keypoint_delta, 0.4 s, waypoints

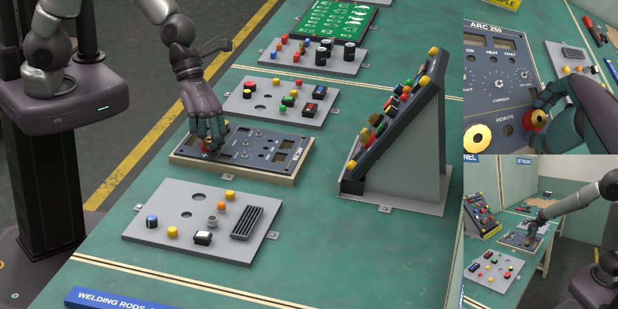R -45 822 1443, -1 100 1, 48 1 -88, 34, tips 15 22 124, 24 71 126, 6 71 125, -10 40 66, -21 39 59. Base. Camera 870, 0 51 86, 100 0 0

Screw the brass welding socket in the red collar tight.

R499497500476501479526500515t500500500i500500499m500500500r500500500l500500500
